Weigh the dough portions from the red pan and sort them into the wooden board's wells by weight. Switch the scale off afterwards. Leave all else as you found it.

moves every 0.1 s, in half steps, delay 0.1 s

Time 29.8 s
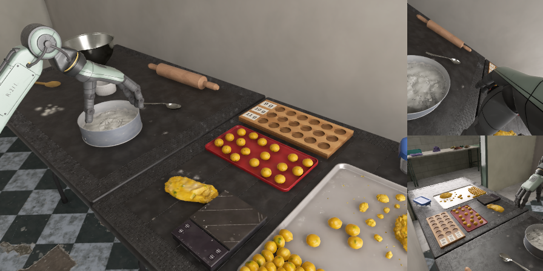C533 R429606454500600500580500560115t519487648i527625649m505626650r484626645e353592381

hold
B500500498
B500500494
B500500487
B500500480
B500500474
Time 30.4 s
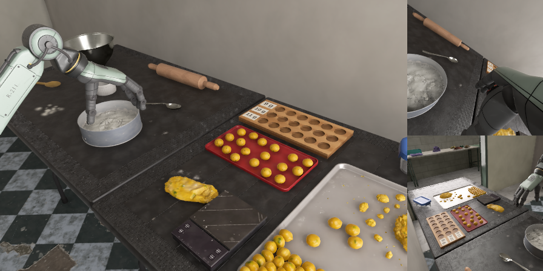C533 R433606450500600500582500557115t519487648i527625649m505626650r484626645e354592380

R502500498 B500500469
B500500464
B500500458
B500500453
B500500449
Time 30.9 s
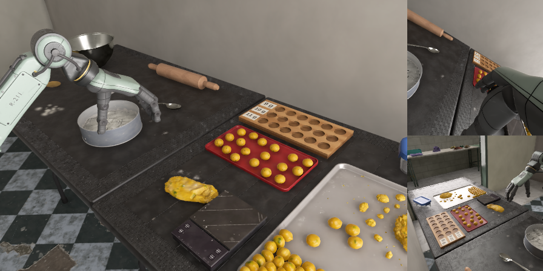C533 R446606432500600500590500544115t519487648i527625649m505626650r484626645e358592374

B500500445
B500500441
B500500439
B500500437
B500500434
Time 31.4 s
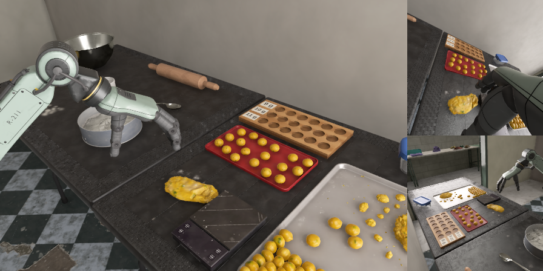C533 R461606401500600500597500523115t519487648i527625649m505626650r484626645e362592365

R501500497 B500500432
B500500432
B500500433
B500500433
B500500433
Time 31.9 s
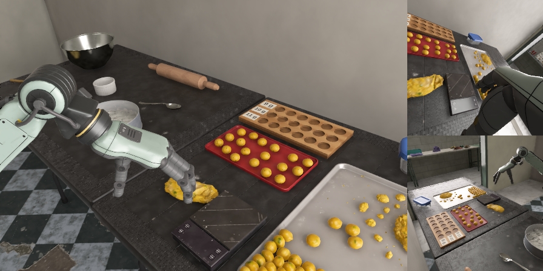C533 R468606362500600500600500497115t519487648i527625649m505626650r484626645e364592353

B500500435
B500500438
B500500441
B500500444
R500498503 B500500447
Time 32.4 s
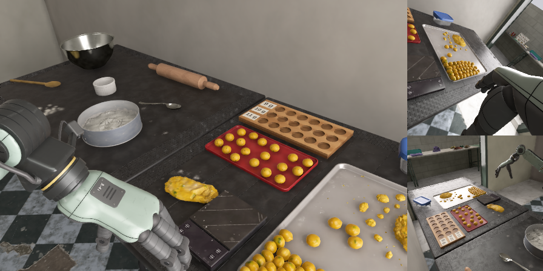C533 R467606327500600500596500473115t519487648i527625649m505626650r484626645e363592343

B500500451
B500500457
B500500462
B500500467
B500500473
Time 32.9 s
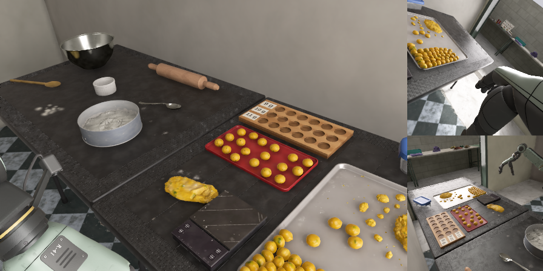C533 R461606304500600500591500458115t519487648i527625649m505626650r484626645e361592336

B500500479
B500500485
R501500503 B500500491
B501500497
B508500500
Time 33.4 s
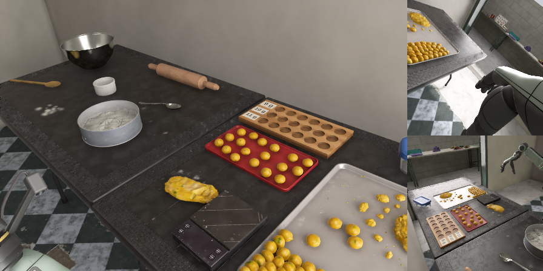C533 R458606297500600500588500453115t519487648i527625649m505626650r484626645e360592334

B518500501
B529500501
B539500500
B547500500
B552500500
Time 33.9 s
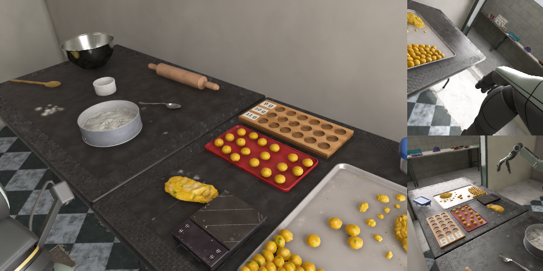C533 R474606289500600500589500453115t519487648i527625649m505626650r484626645e375592326

B555500500
B556500500
B554500500
B550500500
B544500500
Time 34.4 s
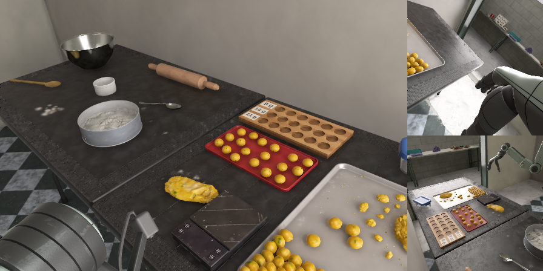C533 R500606275500600500589500453115t519487648i527625649m505626650r484626645e402592312

B536500500
B526500500
B515500500
B505500501
B500500504
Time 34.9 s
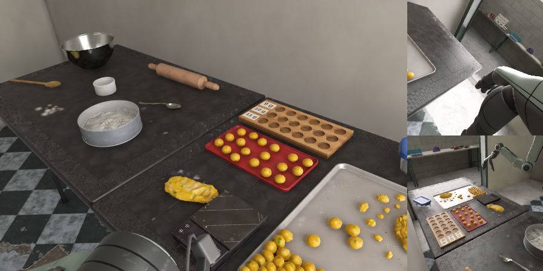C533 R512606269500600500589500454115t519487648i527625649m505626650r484626645e413592306

B500500508
B502500514
B504500519
B505500523
R499500502 B506500527
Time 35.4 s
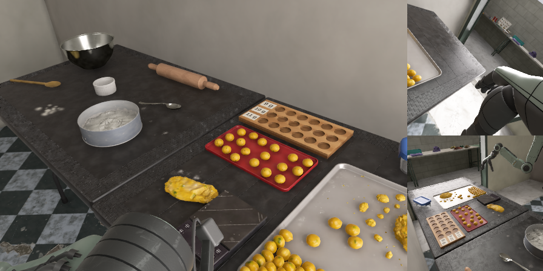C533 R515606277500600500591500459115t519487648i527625649m505626650r484626645e415592308

B507500532
B507500537
R502502501 B508500541
B509500544
B510500548
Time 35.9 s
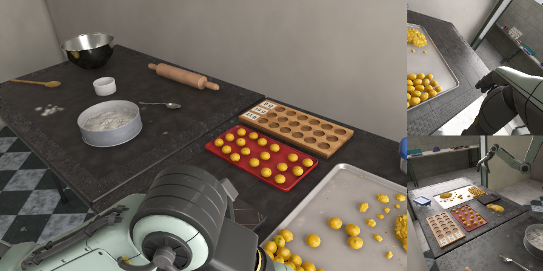C533 R525606297500600500596500472115t519487648i527625649m505626650r484626645e421592313

B510501552
B511501555
B511501557
B512501559
R500498503 B512501562
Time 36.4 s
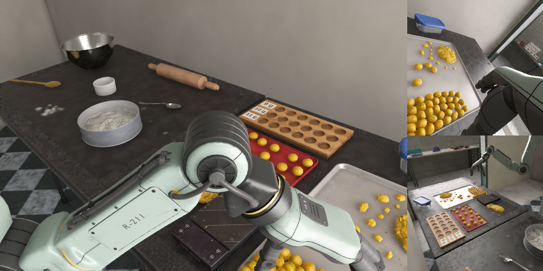C533 R533606328500600500600500494115t519487648i527625649m505626650r484626645e428592321

B513501564
B513501566
B514501567
B514501568
B514501569
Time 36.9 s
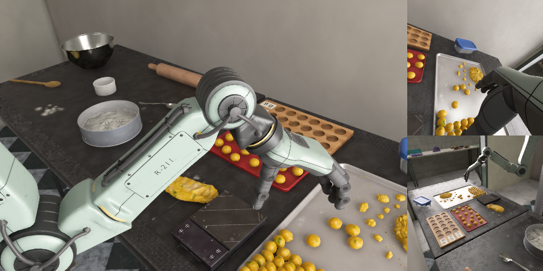C533 R534606366500600500598500519115t519487648i527625649m505626650r484626645e434592333

B513501570
B513501570
B514501569
B514501568
B514501567
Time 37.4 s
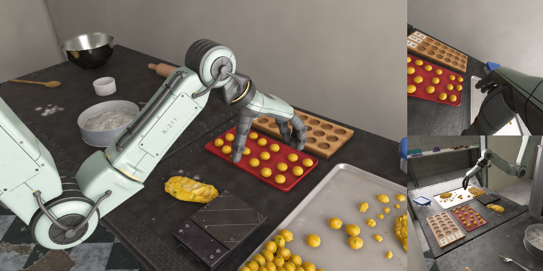C533 R524606405500600500589500545115t519487648i527625649m505626650r484626645e437592347

B513501566
B512501564
B512501562
B512501560
B512501557
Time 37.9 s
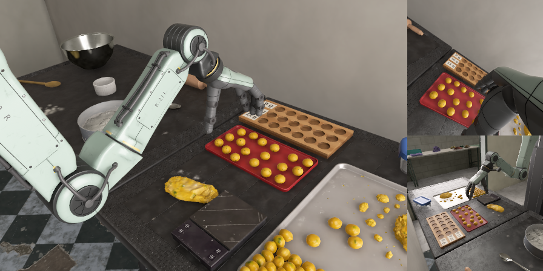C533 R506606437500600500576500565115t519487648i527625649m505626650r484626645e436592359

B511501554
R500500498 B510501551
R500500498 B509501547
B509501543
B508501540
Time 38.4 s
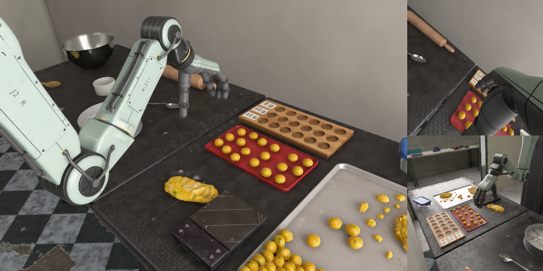C533 R487606459500600500562500579115t519487648i527625649m505626650r484626645e433592369

B507501536
B506501532
B505501527
B504501522
R502500499 B504501518
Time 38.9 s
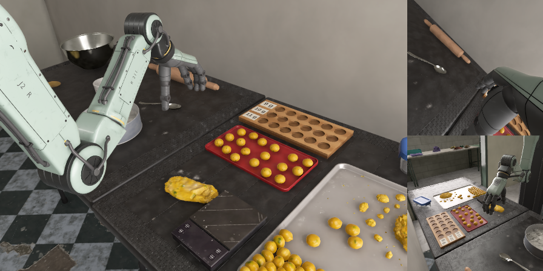C533 R474606470500600500552500585115t519487648i527625649m505626650r484626645e431592374

B503501513
B501501508
hold
R501498498
hold
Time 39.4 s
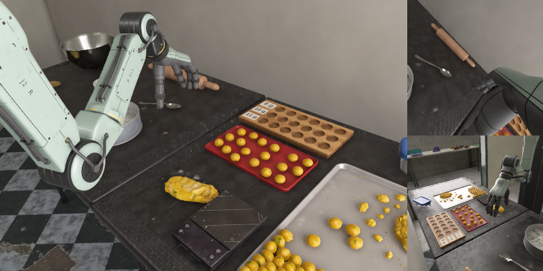C533 R471606472500600500550500587115t519487648i527625649m505626650r484626645e430592375

hold
B500500500
Rt517510503i501507497m500503500
Rt554542497i503521490m500516497r499508498
Rt571578478i505538476m500532491r498521492
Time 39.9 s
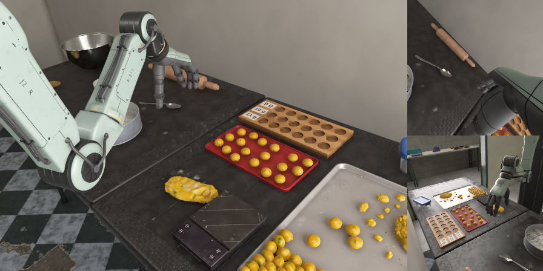C533 R471606472500600500550500587113t541499650i528630647m505631650r484628645e430592375

Rt550602453i506538473m501544481r495538479
Rt503597444i505530474m501540477r495535477
Rt478563462i503514486m501521485r497519486
Rt479528484i501506493m500508492r498507493
Rt493503501i496490509m499497503r499501499
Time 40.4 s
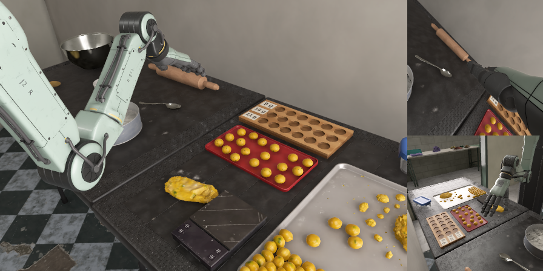C533 R471606472500600500550500587035t576620591i534670619m506680626r478668622e430592375

Rt495486511i489460528m499460521r500476515
Rt486469515i488421532m500398511r504422520
Rt472455510i493408517m502384469r508388482
Rt460447494i500430501m503421445r508410442
Rt471464491m502471457r505458446
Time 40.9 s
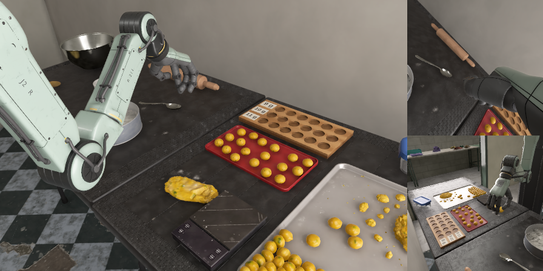C533 R471606472500600500550500587000t547576605i522570652m507558610r485555611e430592375

Rt482479492i501488497
Rt492496495i501493498m500498493r500499492
R501500498t498498499i501494498r500500494
R501500485t498498499i500498499m500500496
R504500468t498498500i500499500
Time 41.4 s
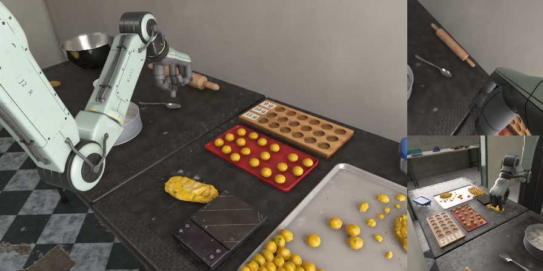C533 R471606471500600500550500587000t529554597i524556648m508552590r487548580e430592374

R508498444500498500500i500499500
R509498421i500500501
R510498404500498500500
R511498396i500501500
R511498394498498499500
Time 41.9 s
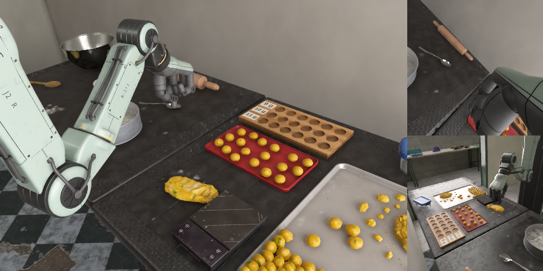C533 R474605448500600501548499587000t527553597i523557649m508552590r487548580e424594358

R513498395498496499500
R514500393497496501500i500502501
R514500393497496501500
R511498403
R510498411498498499500i499500500
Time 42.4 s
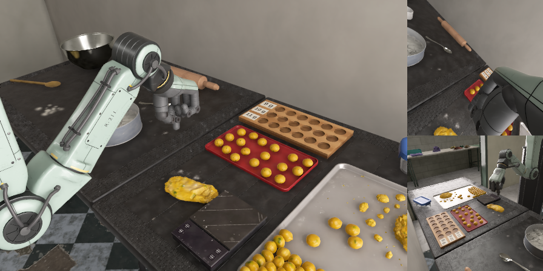C533 R477605420500600501545499589000t527553597i524558649m508552590r487548580e411594345

R511500415498498499500
R512500420498498499500
R510500423497496501500
R510500425
R510500425
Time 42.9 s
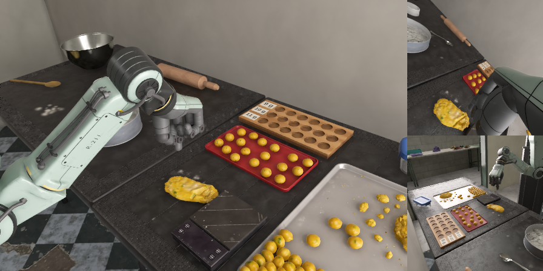C533 R480604398500600501543499590000t527553596i523558649m508552590r487548580e401592347

R510500425498498499500
R512500426
R512500426497498501500
R510500438
R507502454
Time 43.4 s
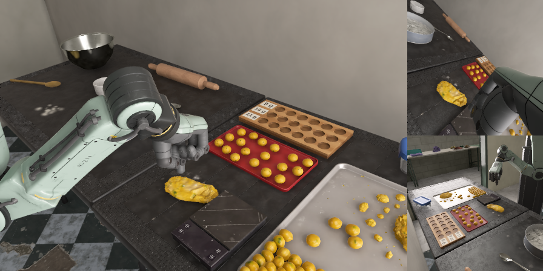C533 R482604378500600501542499591000t527553596i523558649m508552590r487548580e401593355

R504502474
R501502490
hold
R500500500498500499500
hold
